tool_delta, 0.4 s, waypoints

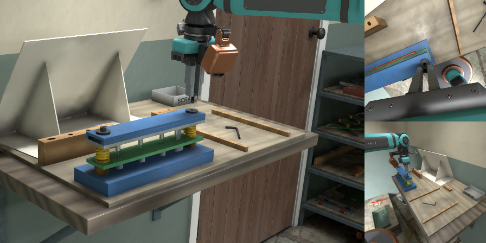R 48 314 1283, 0 100 0, 79 0 61, 12. Base. Camera 493, 2 29 96, 100 -7 0

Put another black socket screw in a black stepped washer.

R499498505500500500488 B500500500
